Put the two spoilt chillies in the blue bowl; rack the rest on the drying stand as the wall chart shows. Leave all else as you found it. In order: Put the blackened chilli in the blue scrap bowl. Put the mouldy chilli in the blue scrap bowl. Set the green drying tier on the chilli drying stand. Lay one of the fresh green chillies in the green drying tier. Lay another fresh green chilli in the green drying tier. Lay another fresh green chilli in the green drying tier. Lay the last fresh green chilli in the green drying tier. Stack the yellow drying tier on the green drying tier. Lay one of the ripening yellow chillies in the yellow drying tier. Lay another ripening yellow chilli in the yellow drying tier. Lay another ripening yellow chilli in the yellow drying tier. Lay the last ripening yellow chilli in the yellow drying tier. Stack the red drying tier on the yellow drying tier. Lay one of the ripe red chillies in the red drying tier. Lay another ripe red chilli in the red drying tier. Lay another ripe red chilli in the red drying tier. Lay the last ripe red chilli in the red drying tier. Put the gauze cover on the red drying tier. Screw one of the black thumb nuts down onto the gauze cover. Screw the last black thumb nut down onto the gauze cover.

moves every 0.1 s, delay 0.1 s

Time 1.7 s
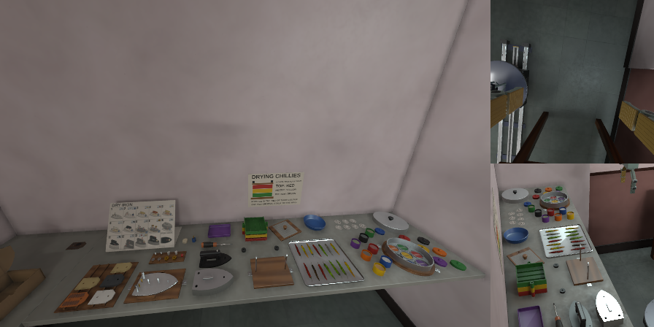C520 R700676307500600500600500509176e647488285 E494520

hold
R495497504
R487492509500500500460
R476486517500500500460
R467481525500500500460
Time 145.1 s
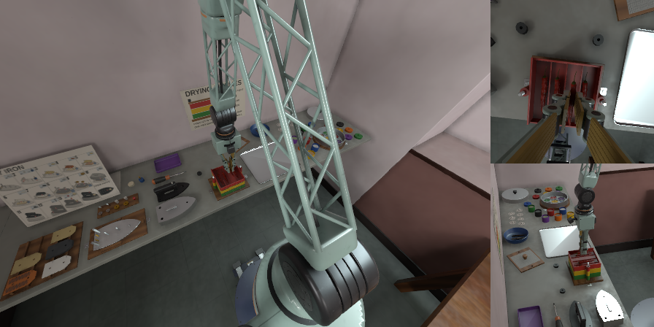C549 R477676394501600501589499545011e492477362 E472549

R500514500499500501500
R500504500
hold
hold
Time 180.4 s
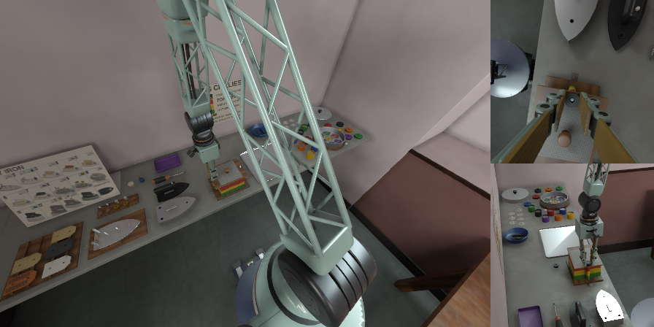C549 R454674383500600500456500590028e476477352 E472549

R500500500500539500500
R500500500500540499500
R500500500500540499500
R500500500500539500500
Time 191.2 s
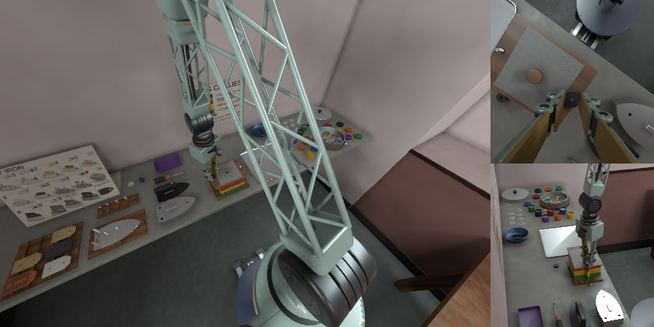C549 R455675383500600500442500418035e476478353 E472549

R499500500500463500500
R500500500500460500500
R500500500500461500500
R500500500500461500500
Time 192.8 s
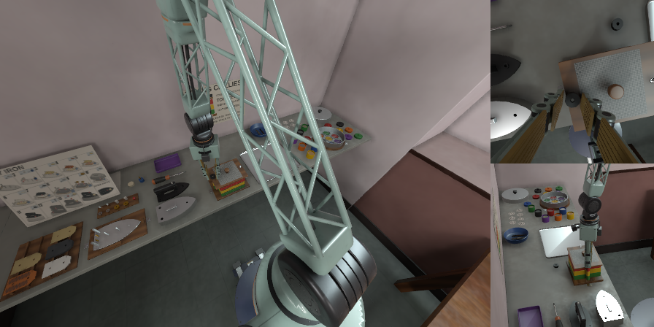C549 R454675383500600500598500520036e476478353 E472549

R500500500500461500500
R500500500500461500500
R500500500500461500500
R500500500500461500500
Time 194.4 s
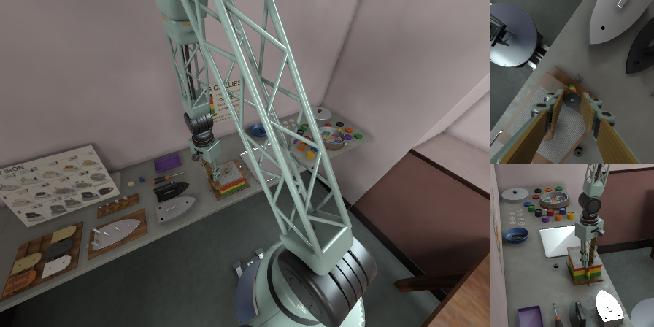C549 R454675383500600500413500549036e476478353 E472549

R500500500500461500500
R500500500500461500500
R500500500500466500500
R500500500500481500500
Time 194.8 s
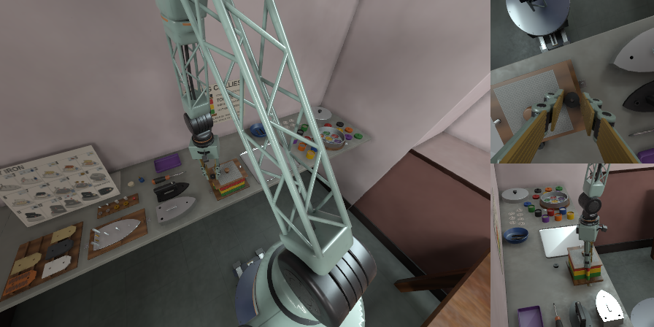C549 R454675383500600500400500491036e476478353 E472549

hold
hold
R501500500500517500484
R501500500500534500500
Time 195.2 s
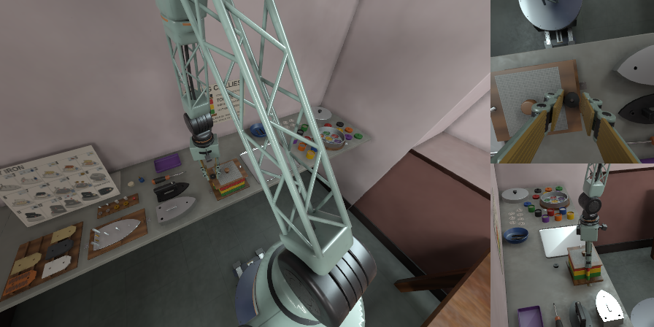C549 R454675383500600500401500484036e476478353 E472549

R500500500500539500500
R499500500500540500500
R500500500500540500500
R500500500500539500500
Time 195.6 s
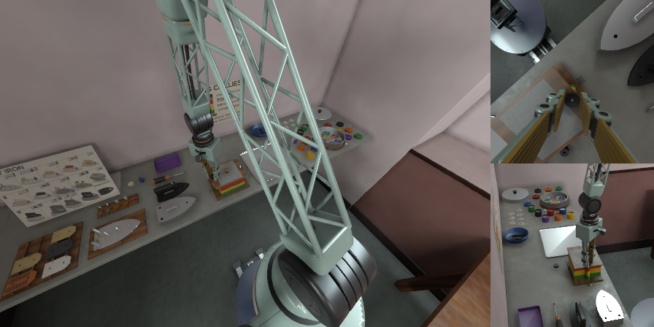C549 R454675383500600500410500543029e476478353 E472549

R500500500500539500500
R500500500500539500500
R500500500500539500500
R500500500500539500500
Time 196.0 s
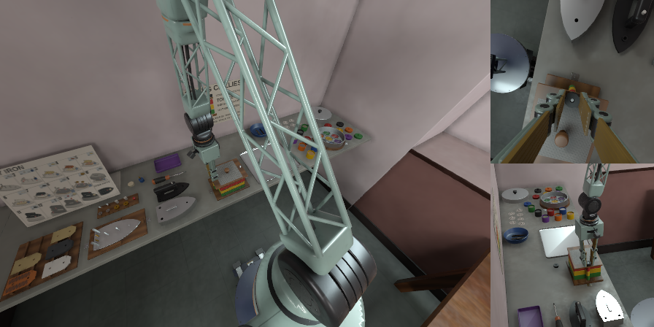C549 R454675383500600500450500587029e476478353 E472549

R500500500500539500500
R500500500500540500500
R500500500500540500500
R500500500500539500500
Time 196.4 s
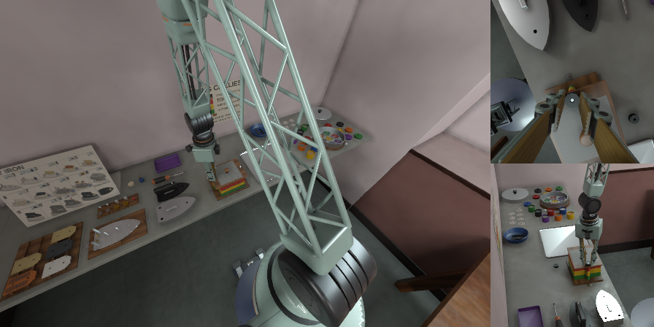C549 R454675383500600500509500600029e476478353 E472549

R500500500500539500500
R500500500500539500500
R500500500500539500500
R500500500500540500500
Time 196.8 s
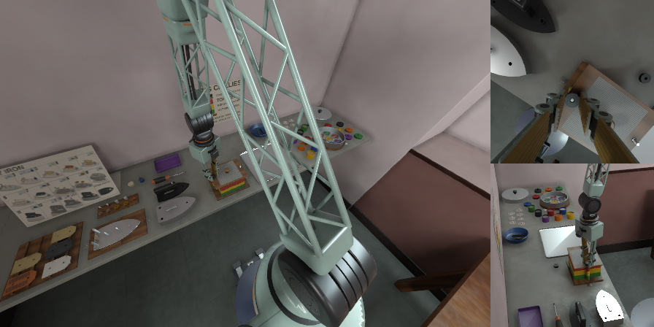C549 R454675383500600500564500576029e476478353 E472549

R500500500500539500500
R500500500500539500500
R500500500500536500500
R500500500500526500500
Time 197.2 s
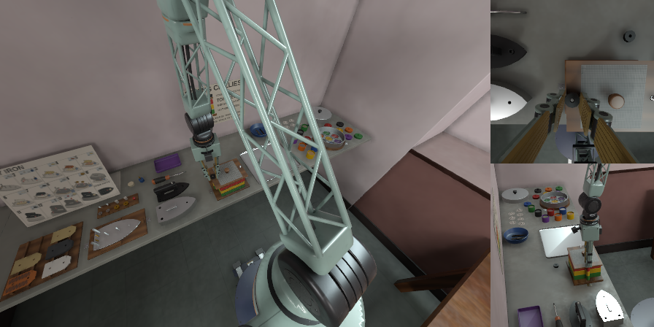C549 R455675383500600500596500526029e476478353 E472549

R500500500500517500500
R500500500500514500500
R500500500500513500500
R500500500500513500500
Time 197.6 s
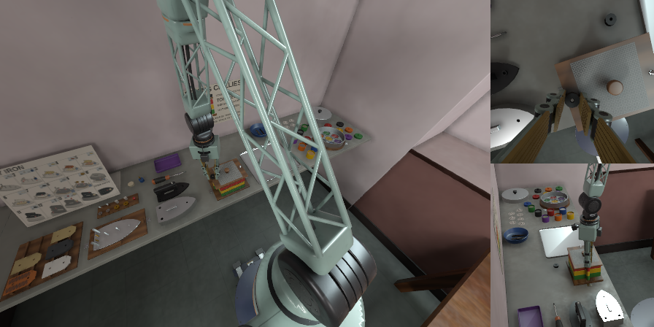C549 R455675383500600500600500499029e476478353 E472549

R500500500500513500500
R500500500500513500500
R500500500500513500500
R500500500500498500500
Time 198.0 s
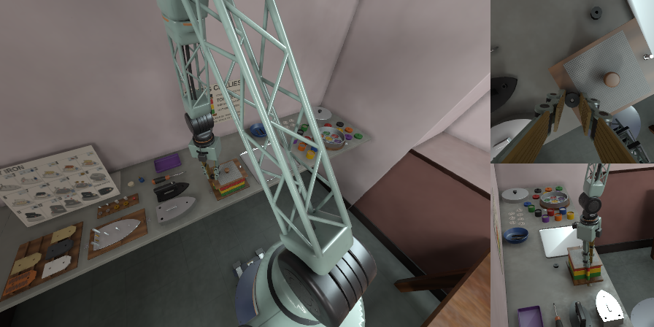C549 R455675383500600500598500479029e476478353 E472549

hold
hold
hold
hold
R500500500500508500500
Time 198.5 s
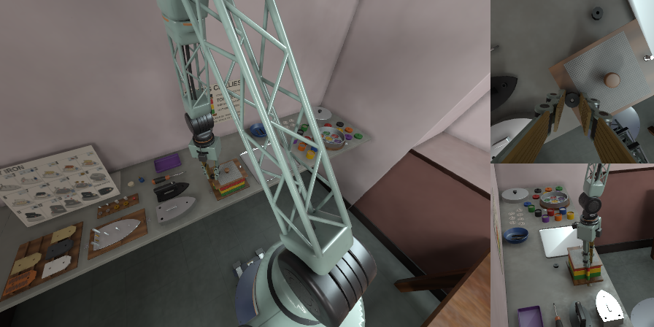C549 R455675383500600500599500483029e476478353 E472549

R500499500500517500500
R500499500500520500500
R500499500500521500500
R500499500500521500500
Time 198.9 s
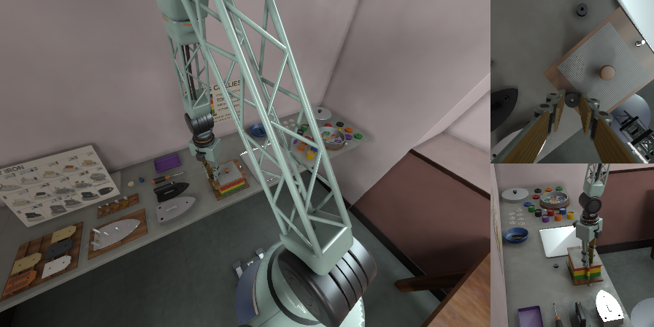C549 R455675383500600500592500461029e476478353 E472549

R500498500500521500500
R500498500500521500500
R500498500500521500500
R500498500500521500500
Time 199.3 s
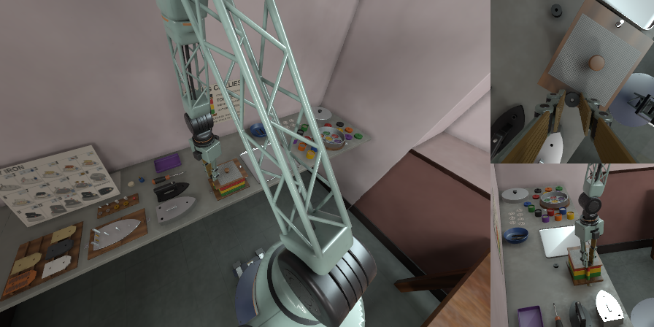C549 R455675383500600500575500434029e476478353 E472549

R500498500500520500500
R500499500500520500490
R500499500500521501500
R500499500500521501500
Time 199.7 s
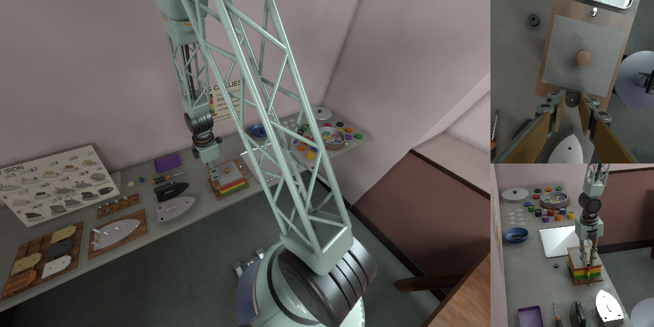C549 R454675383500600500551500414027e476478353 E472549

R500499500500521500500
R500499500500522499500
R500499500500522500500
R500499500500522501500
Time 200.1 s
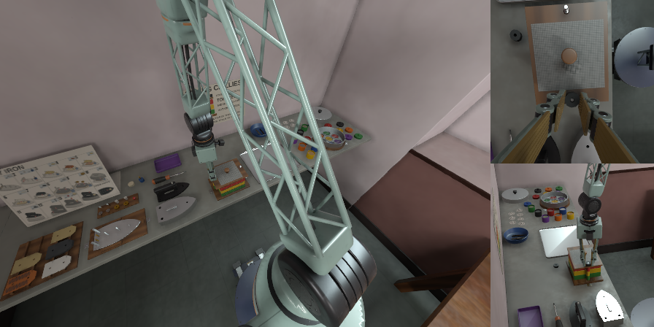C549 R455675383500600500523500403028e476478353 E472549

R500499500500522500500
R500499500500522500500
R500499500500520500500
R500499500500513500500
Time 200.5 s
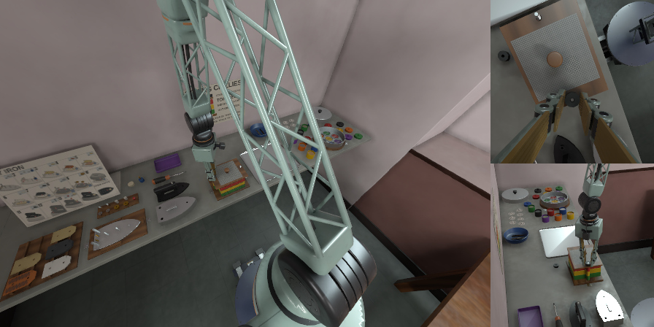C549 R455674383500600500492500400029e476478353 E472549

hold
R500499500500501500500
hold
hold
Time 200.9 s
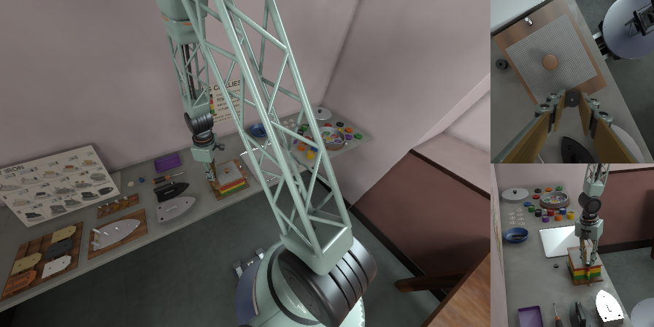C549 R454674383499600500484500401029e476478353 E472549

R500500500500500499500
hold
hold
hold
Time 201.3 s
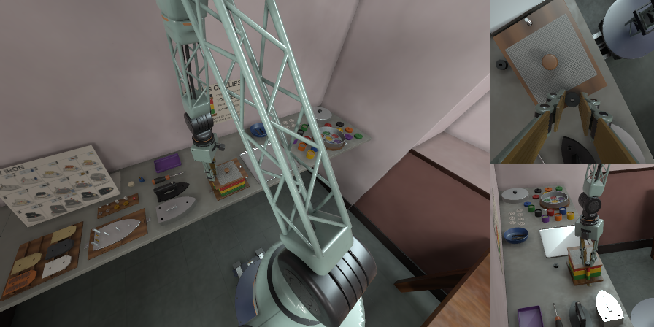C549 R454674383499600500484500401029e476478352 E472549

R500500500500500499511
hold
hold
hold
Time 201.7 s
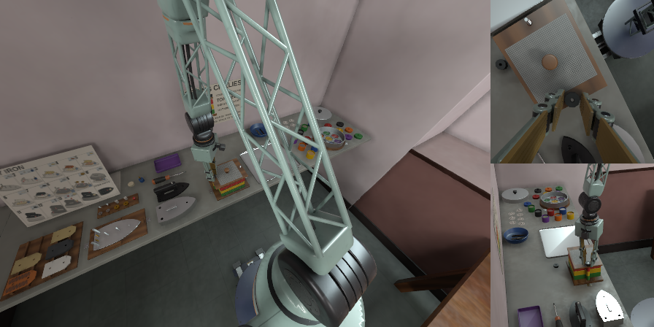C549 R454674383499600500484500401039e476478353 E472549

hold
hold
hold
R500489500
R500478501500499499504
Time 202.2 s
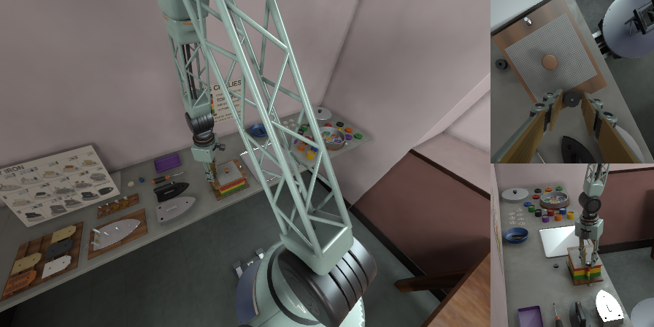C549 R455674382499600500484500401040e476478353 E472549

R502470505500498499500
R504472513500495500500
R510484527500484500500
R514498539500473499500
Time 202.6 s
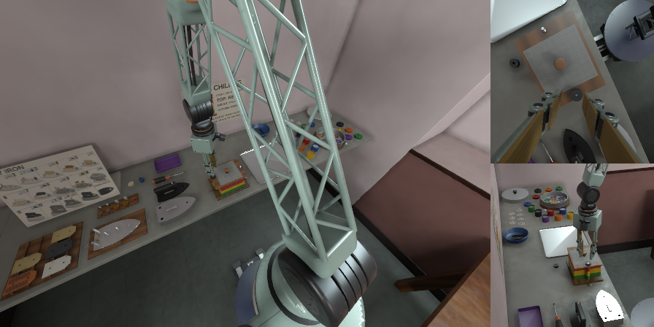C549 R456662387499600500491500400044e482470346 E472549

R514507540500467499500
R512508533500465500500
R511507528501464500500
R510508529502465500500
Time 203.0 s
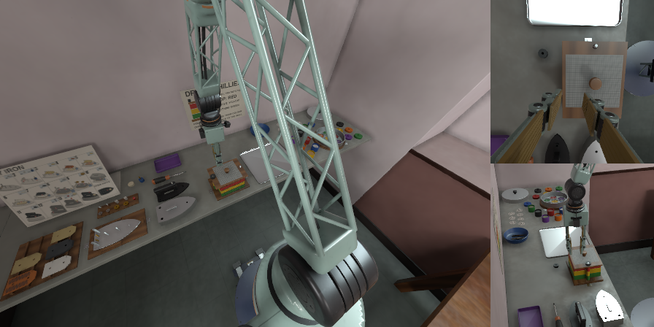C549 R462664403499600499541499409044e488474355 E472549

R510508528502465500500
R510509528501464499500
R510511528501464499500
R510514527501464500500
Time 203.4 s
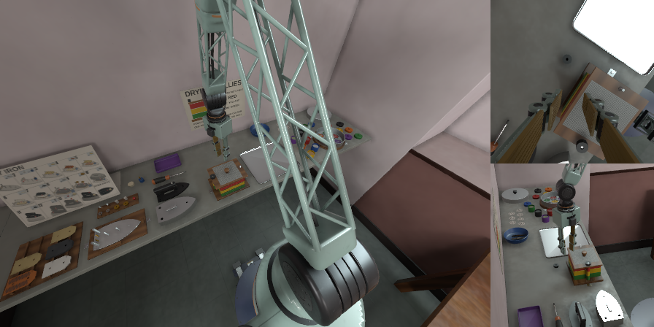C549 R466668415500600499583499444044e491479363 E472549

R510516525501464500500
R509519524502464500500
R508523521502463500500
R507527520502464500500
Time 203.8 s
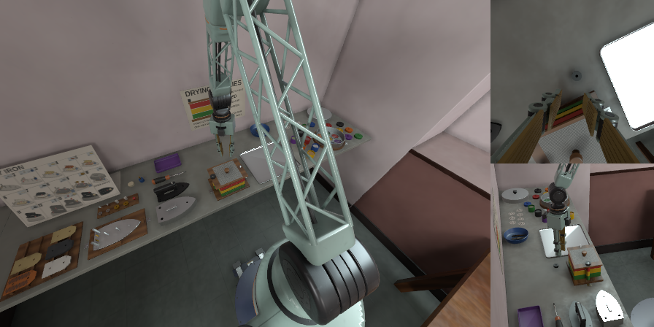C549 R470676426500600499600500496044e493487373 E472549

R506537518501465500500
R505541514501470500500
R503536507502482500500
R501524502502493500500
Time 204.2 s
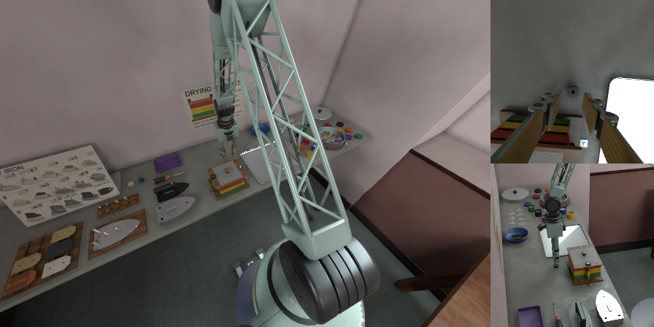C549 R473692433500600498590500544044e492499384 E472549

R500511500502498500500
hold
hold
hold
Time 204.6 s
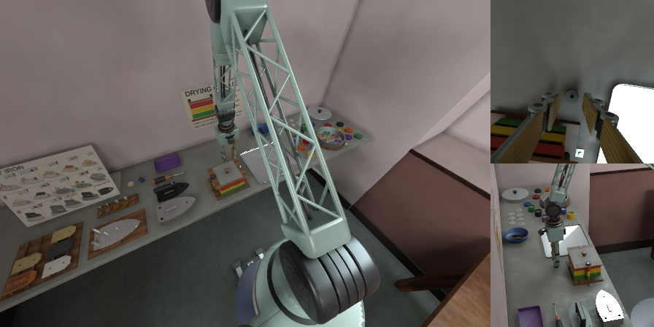C549 R473696433500600500588500547044e491504388 E472549

R500508500
R499515500
R499517500
R500512500
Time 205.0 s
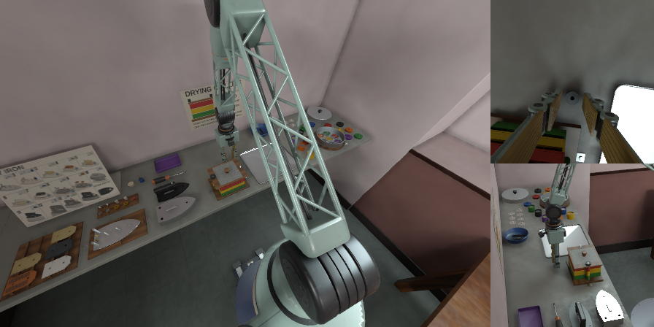C549 R473700433500600500588500547044e490506389 E472549

R500507500
hold
hold
R500499500500500501476
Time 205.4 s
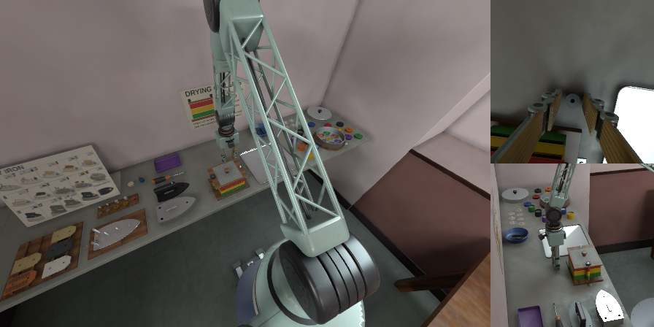C549 R473703433500600500588500547044e489509391 E472549

hold
hold
hold
hold
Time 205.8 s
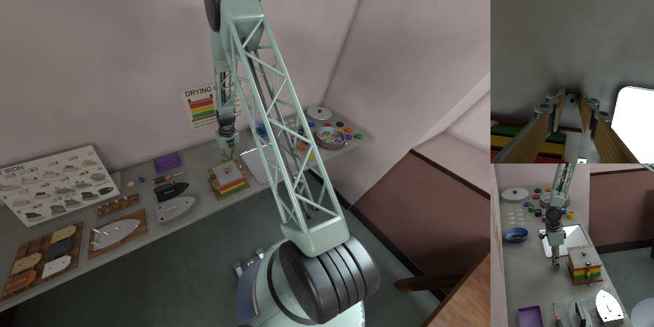C549 R473703433500600500588500547030e490509391 E472549

hold
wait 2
R500490500
R500478499500498499500
R502466497499486499500
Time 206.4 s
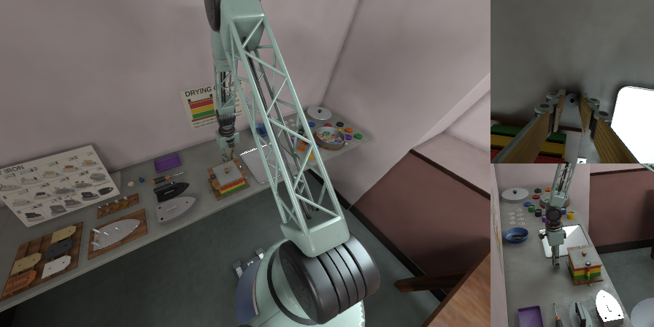C549 R473701433499600500588500547029e490508390 E472549

R503462495499472499500
R504466494499464500500
R503473493499461500500
R504478493499460500500
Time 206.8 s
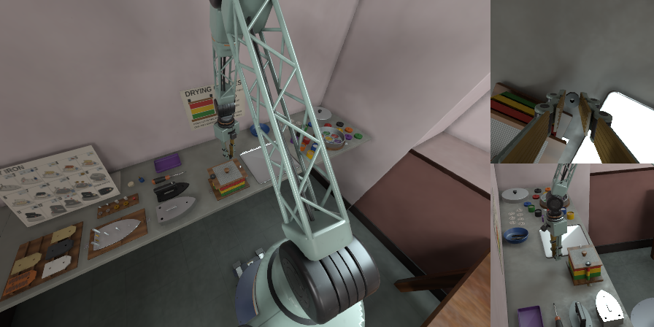C549 R474687432500600501571500570029e493496382 E472549

R505479491499461499500
R507481489499461499500
R508483487499460500500
R508484486499460500500
